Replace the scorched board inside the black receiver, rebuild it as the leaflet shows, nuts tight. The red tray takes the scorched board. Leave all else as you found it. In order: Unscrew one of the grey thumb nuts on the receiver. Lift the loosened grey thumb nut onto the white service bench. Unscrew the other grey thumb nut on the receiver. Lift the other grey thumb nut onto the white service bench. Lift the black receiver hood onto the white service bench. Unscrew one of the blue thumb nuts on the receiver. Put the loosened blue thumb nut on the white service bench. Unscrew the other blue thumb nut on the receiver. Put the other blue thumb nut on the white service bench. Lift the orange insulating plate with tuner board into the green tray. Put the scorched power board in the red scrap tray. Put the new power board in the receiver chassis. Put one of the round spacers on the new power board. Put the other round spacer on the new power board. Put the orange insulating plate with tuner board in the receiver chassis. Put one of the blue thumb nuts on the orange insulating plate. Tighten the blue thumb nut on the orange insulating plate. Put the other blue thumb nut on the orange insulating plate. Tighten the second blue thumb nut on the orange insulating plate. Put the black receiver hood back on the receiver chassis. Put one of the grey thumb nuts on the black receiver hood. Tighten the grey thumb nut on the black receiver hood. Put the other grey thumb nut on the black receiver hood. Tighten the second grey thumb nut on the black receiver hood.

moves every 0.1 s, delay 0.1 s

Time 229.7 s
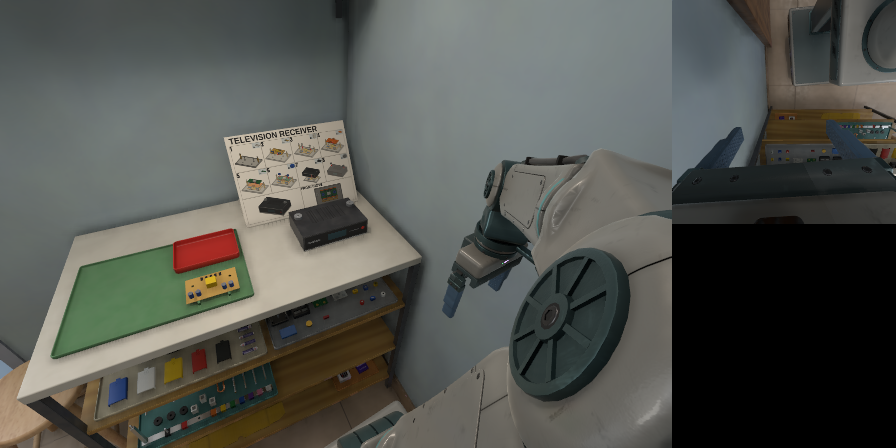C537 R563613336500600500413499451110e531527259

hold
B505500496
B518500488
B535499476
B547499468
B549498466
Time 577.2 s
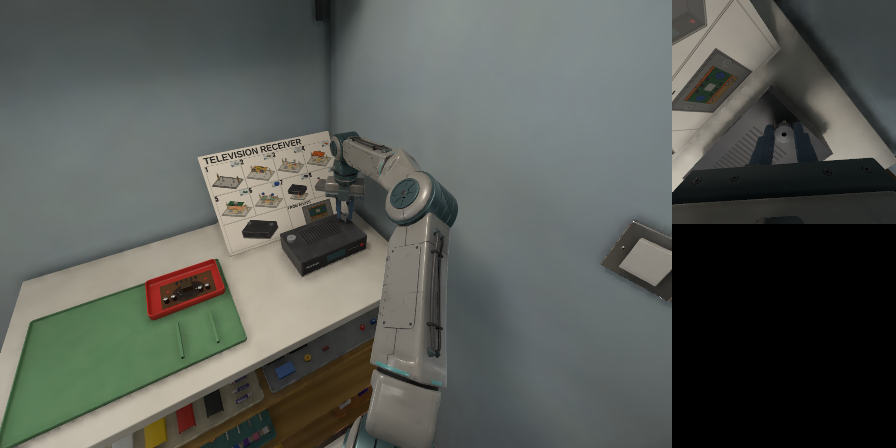C537 R509641438500600500599500486024e537574356

R499502502
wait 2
R499502500
R500503499
hold
R500504499
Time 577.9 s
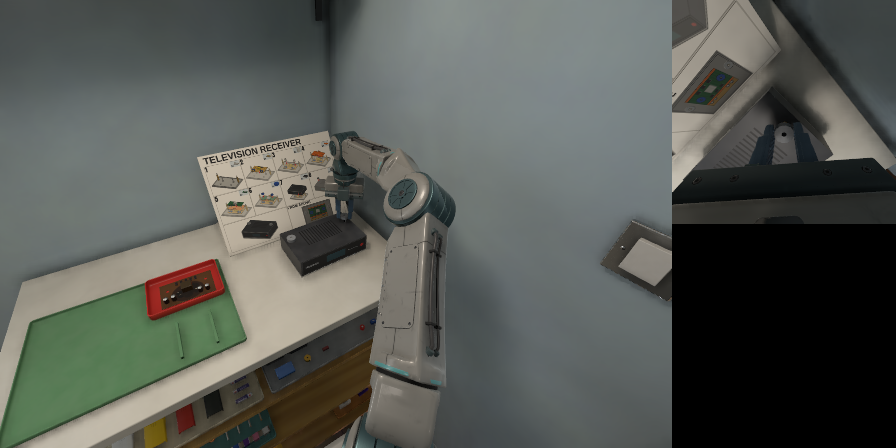C537 R509641439501600500599499486024e537574356

hold
hold
R499503501
R498502502
R498502501
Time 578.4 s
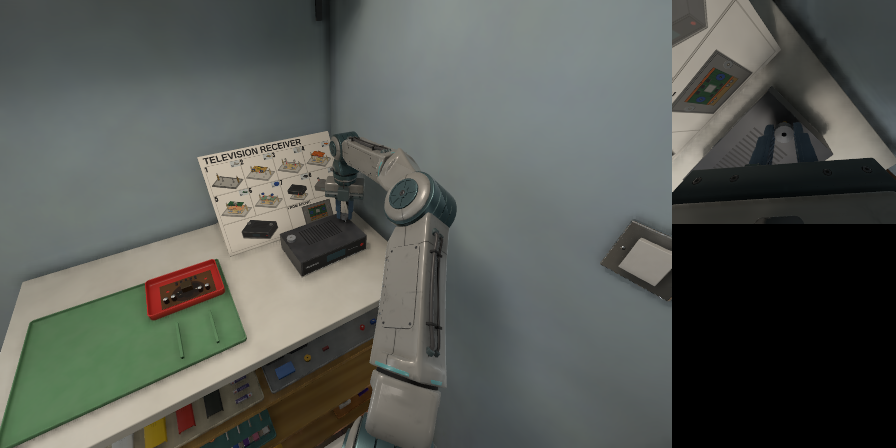C537 R509641438501600500599499486024e537574356

R498502500
R498502498
R498502497500500500500
R499502497
R501502498
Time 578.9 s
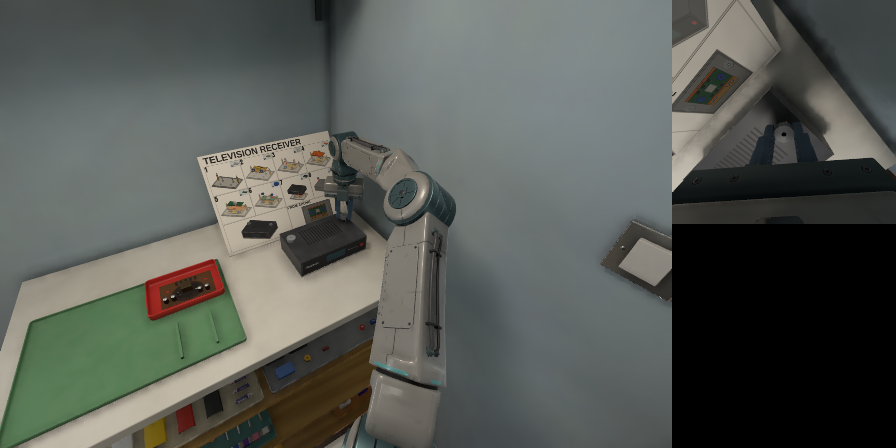C537 R508641438501600500599499486024e536574356

R502502498
R503502499
R503502500
R503502501
R503502502
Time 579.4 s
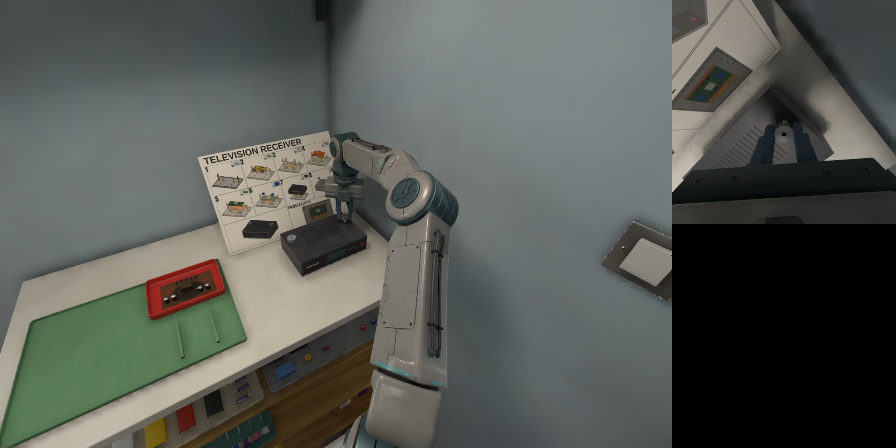C537 R509641438500600500599500486023e537574355

R502502503
R501502504
R499502504
R498502502
R498500500
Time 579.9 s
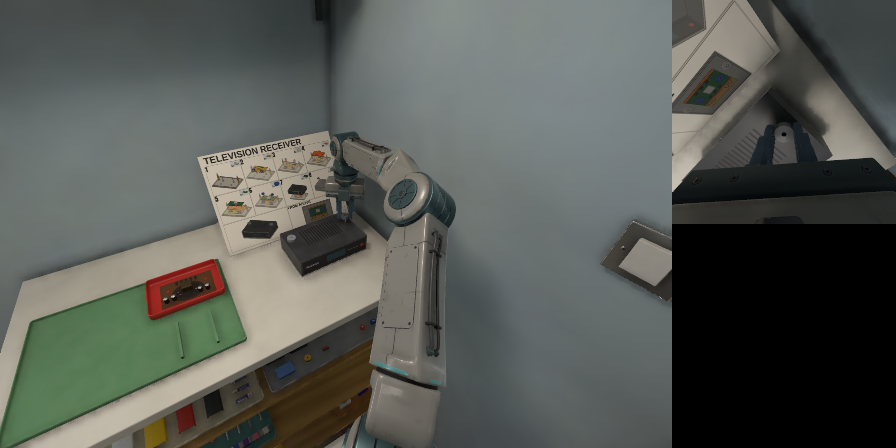C537 R509641439501600500599499486023e536575356

R499499499
R500500498
hold
R499501499
R499501499
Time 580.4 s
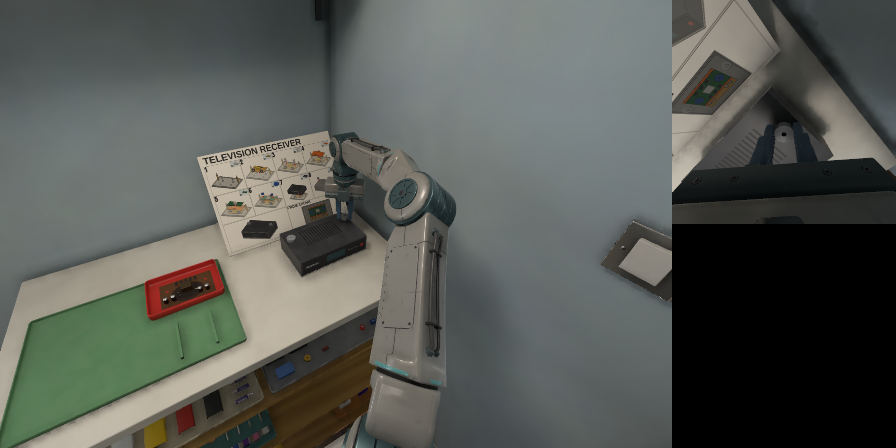C537 R509641438501600500599499486023e537574356

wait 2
R500502499
R500504499
R500505499
R499505499499504500500
R499503498499524500500
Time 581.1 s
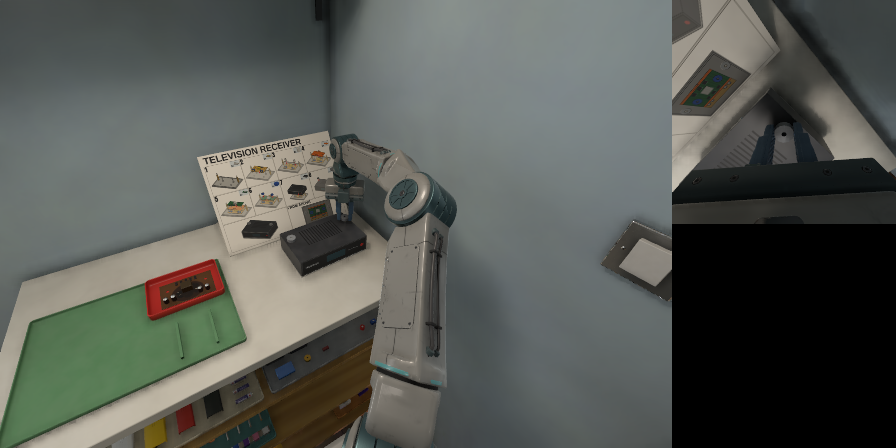C537 R509643438501600500599499486024e537574356

R499502498500546500500
R499502498500559500500
R499502498500562500500e492494498
R499502498500563500500
R498502499500563501500
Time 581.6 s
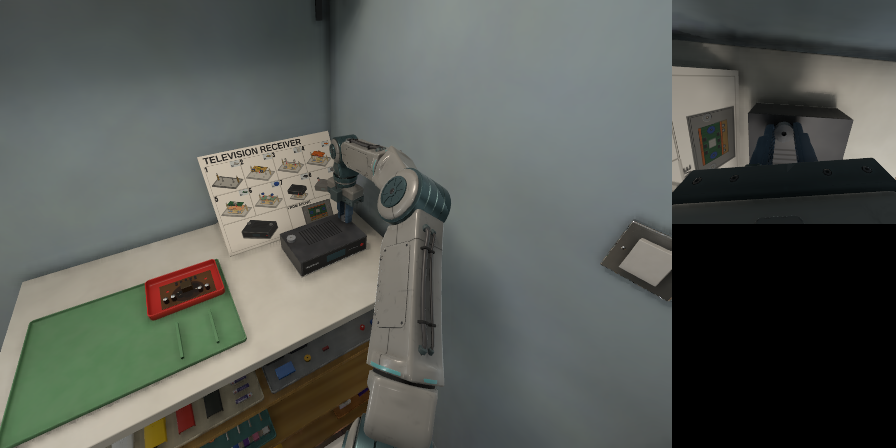C537 R509643438501600500556499417023e534572355

R498502499500563501500
R498501499500563501500
R498501499500563500500
R499501499500563500500e491495498
R499501499500563500500
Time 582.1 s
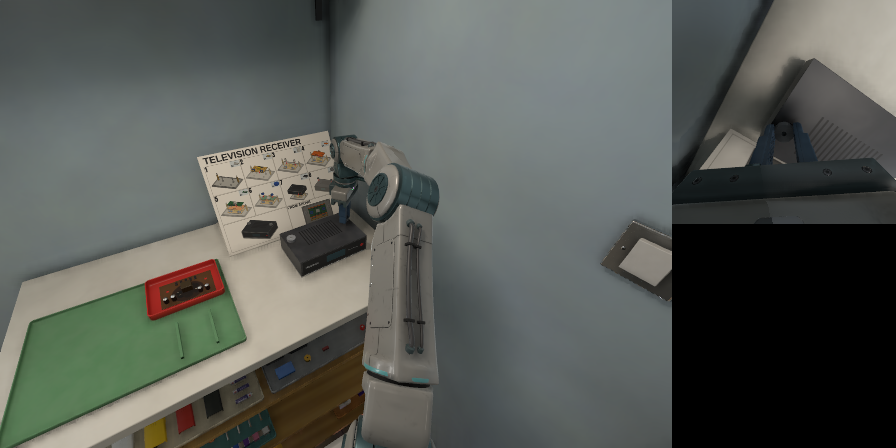C537 R509643438501600500454500411023e528569354

R499501499500563501500
R499501499500563500500
R499501499500563500500
R499501499500563500500
R499501499500563500500
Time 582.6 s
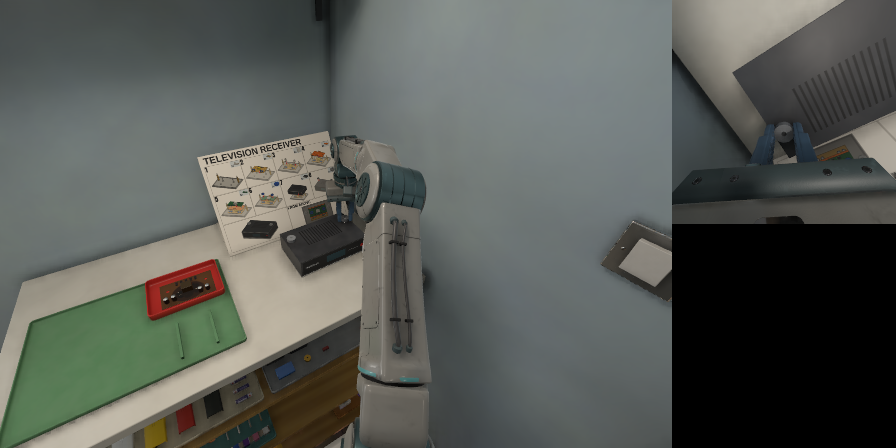C537 R509643438500600500400500498023e523567354

R499501499500563500500
R499501499500563500500e490498498
R499501499500563500500
R499501499501563500500
R499501499501563500500
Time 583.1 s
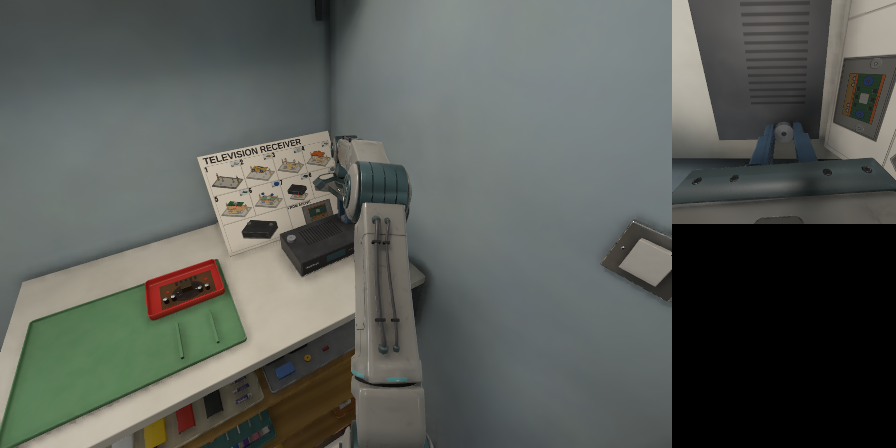C537 R509643438500600499442501581023e517566353

R499501499500563500500
R499501499500563501500
R499501499500563501500
R499501499500563500500e489500499
R499501499500559500500
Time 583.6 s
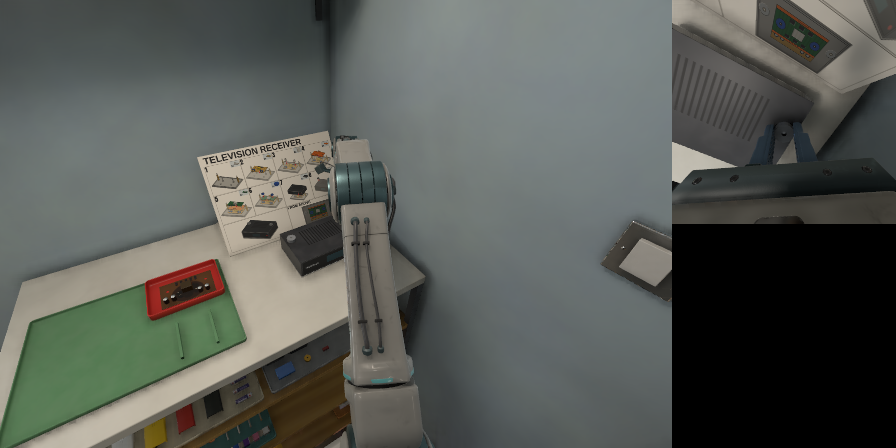C537 R509643438500600500553500585023e510565352

R499501499500539500500
R499501499500517500500
hold
hold
R499501498500476500511
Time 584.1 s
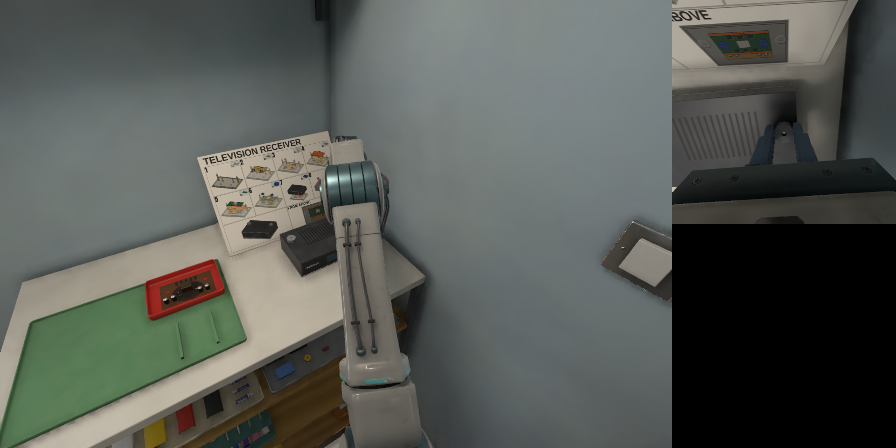C537 R509643438500600500585500552023e507566352

R499501498500452500500
R499500499500438500500
R500500500500438500500
R500500501500438500500
R501500500500438499500
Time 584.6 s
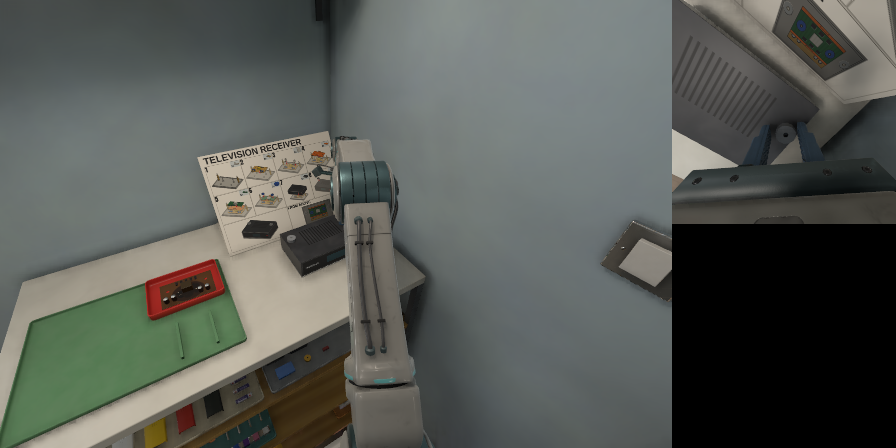C537 R509644438500600500518500598034e511565352

R500500500499437499500e515503502
R500500500499437500500
R501500500499438500500
R500500500500438500500
R499500499500438500500
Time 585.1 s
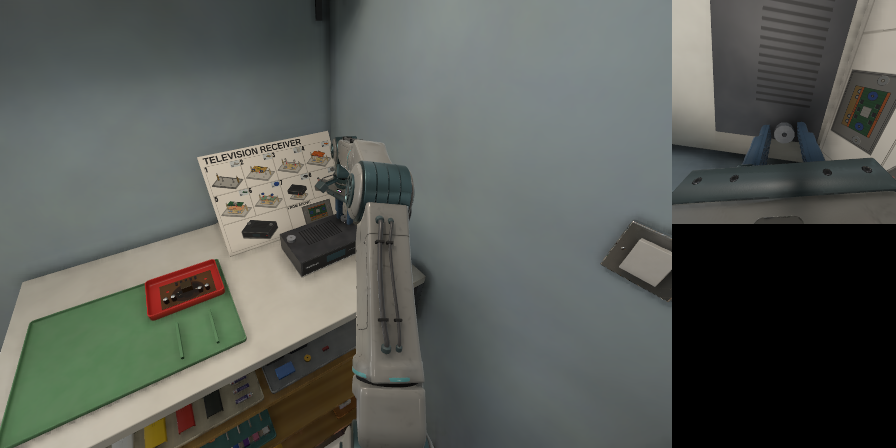C537 R509644438500600499429501571034e518566353

R500500500500438500500
R501500500499438500500
R499500500499437500500
R500500500500438500500e514505502
R500500500500438500500
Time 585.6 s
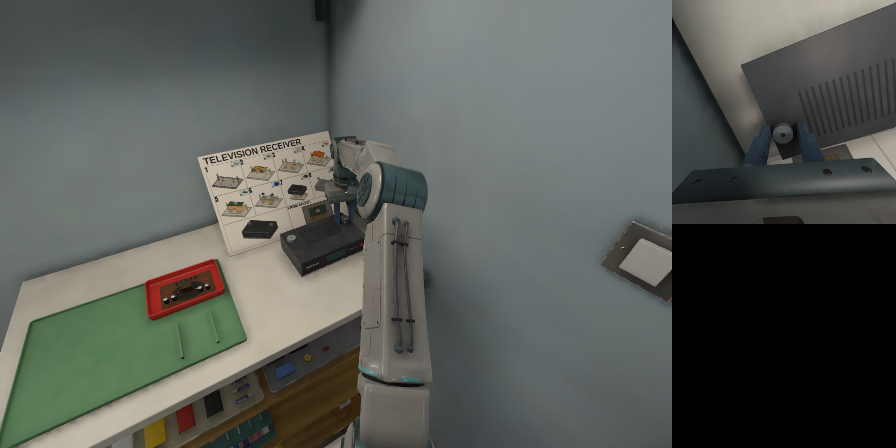C537 R509644438500600499404500471034e523567354

R501500500500438500500
R500500500500437500500
R499500500500438500500
R500500500500438500500
R500500500500438499500e512507502
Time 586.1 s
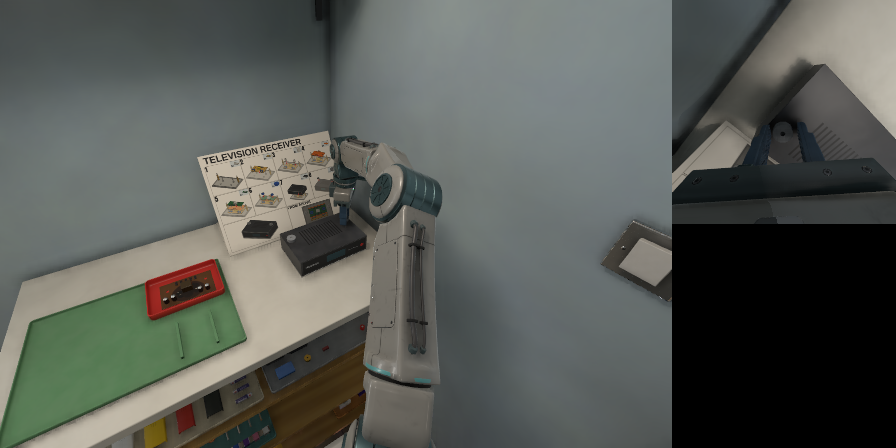C537 R509643438500600500490500401034e529569355

R501500500500437499500
R500500500500437500500
R499500500499438500500
R500500500499438500500
R500500500500442500500
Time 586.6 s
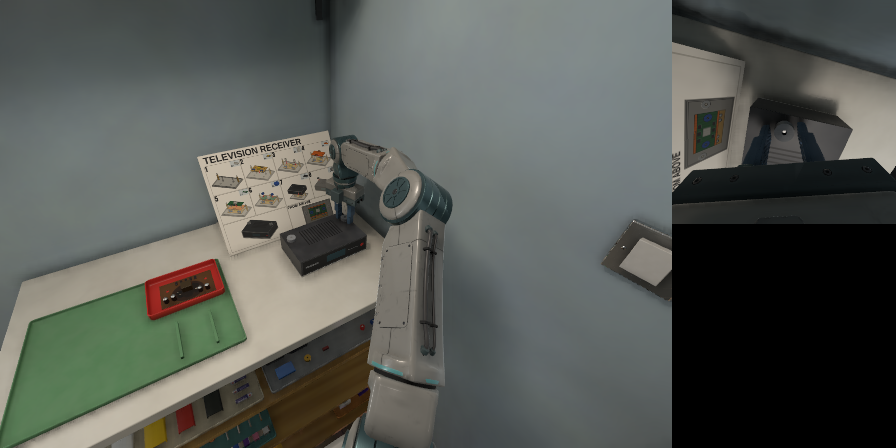C537 R509643438501600499583499444034e534573356

R500500500500461500500
R499499500500487500486
R500500500500521500500e500500500
R500501500500547500500
R500501499501560500500
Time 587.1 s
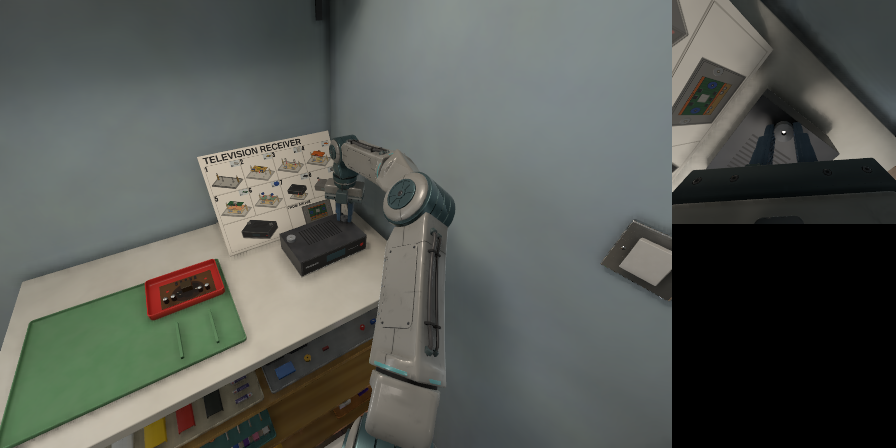C537 R509643438501600500597499475023e536574356

R500500499501562500500
R500500499500562500496
R500500499500563501500
R500500499500563501500
R500500499500563500500e491496499
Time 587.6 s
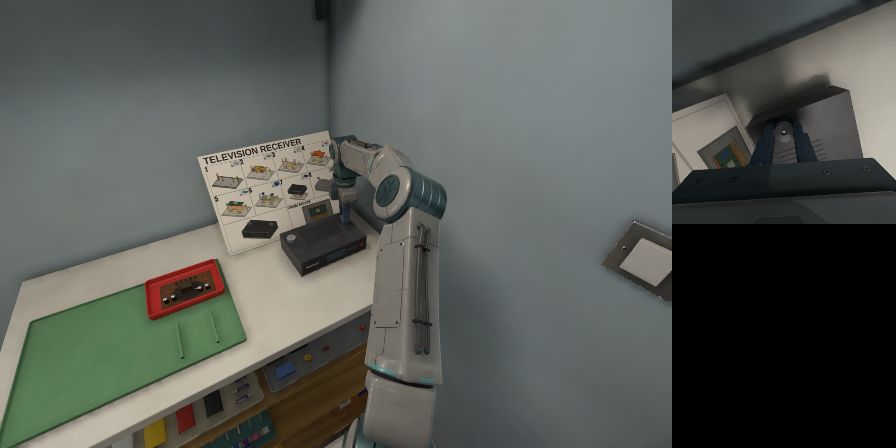C537 R509643438501600500516500401024e532571355

R500500498500563500500
R500500498500562500500
R500500498500562500500
R500500498500562500500
R500500498500563500500
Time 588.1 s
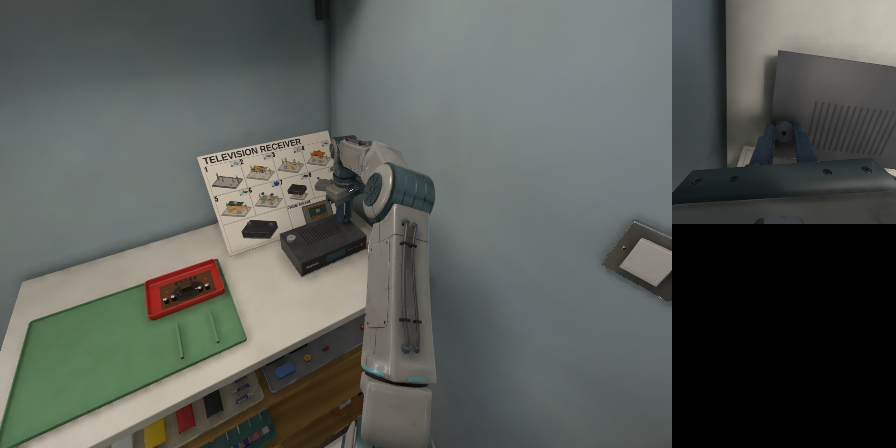C537 R509643438501600500421501439023e526568354

R500500498500563500500
R500500497500563501500
R500500497500562501500e491496498
R499500497500562500500
R499500497499562500500
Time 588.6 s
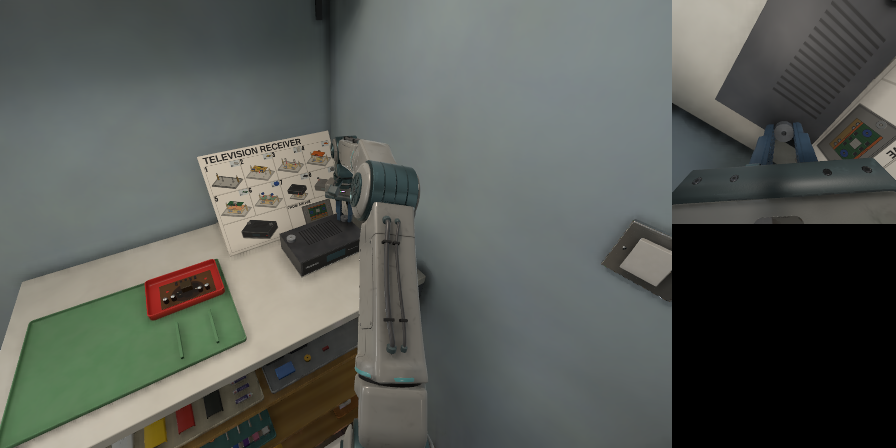C537 R509643439500600500409500540023e520566353

R499500498500563501500
R499500498500563501500
R499500498500562501500
R498500498500562501500e490498499
R498500498500562500500
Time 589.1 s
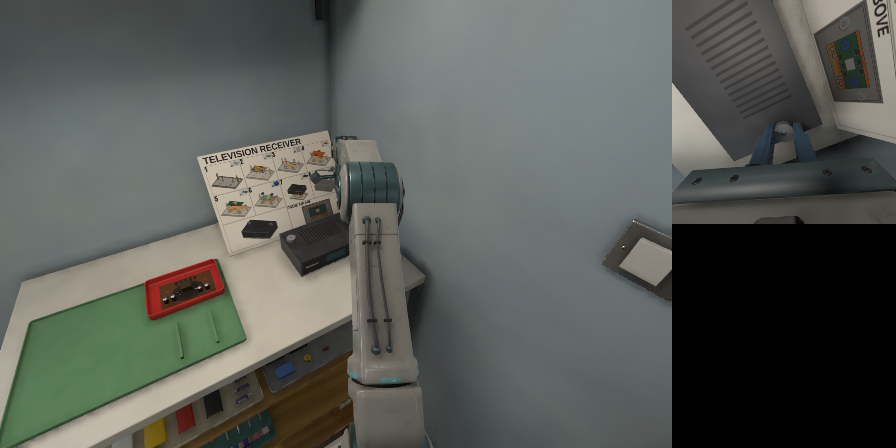C537 R509643438500600500492500600023e514565352

R498500499500563500500
R498500499500563501500
R499500499501559501500
R499500499500538500500
R499500499500516500500
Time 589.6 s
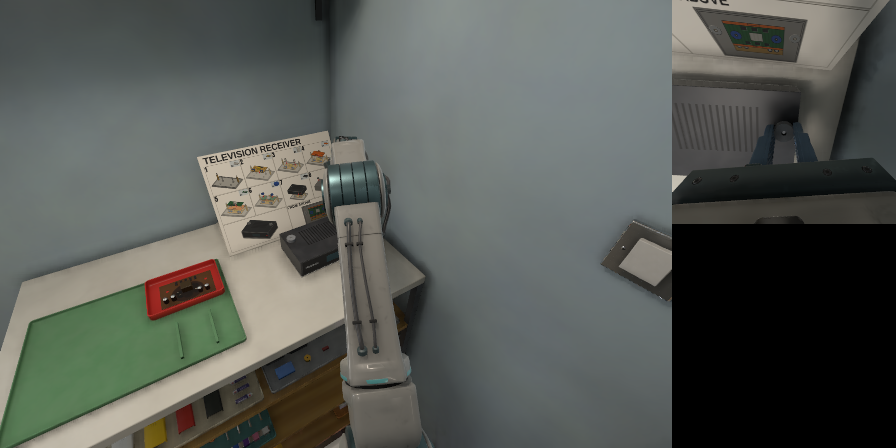C537 R509643438500600500582500558023e508565352

hold
hold
R499500499500476500511
R499500499500452500500
R499500500500438500500
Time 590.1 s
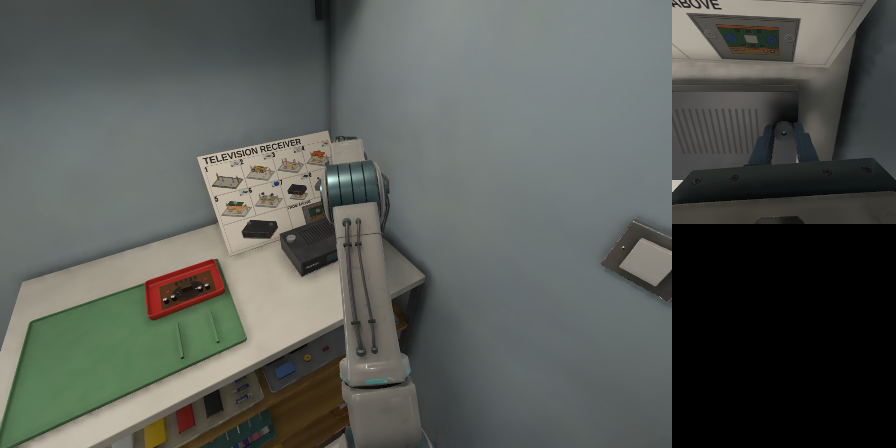C537 R509643438500600500574500567034e507565352

R500500500500437500500e516500501
R500500500500437500500
R500500500500437500500
R500500500500438499500
R500500500499438499500
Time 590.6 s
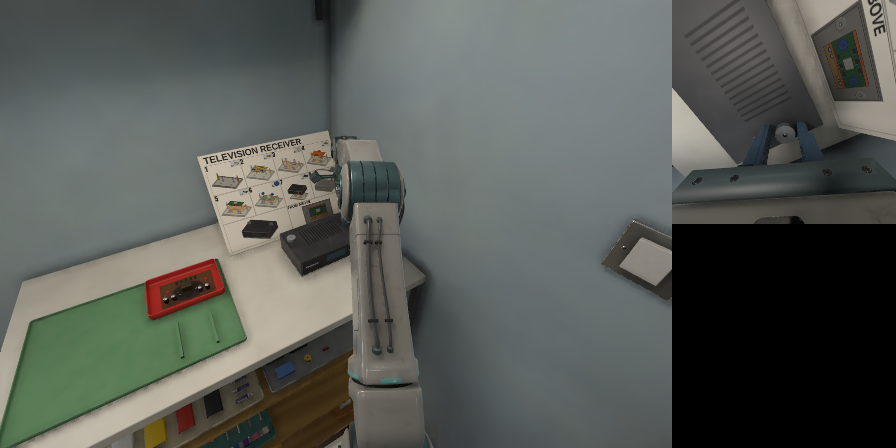C537 R509643438500600500475500597034e514565352

R500500500499438500500
R500500500499438500500
R501500500500438500500e515502501
R501499500500437500500
R500500500500437500500
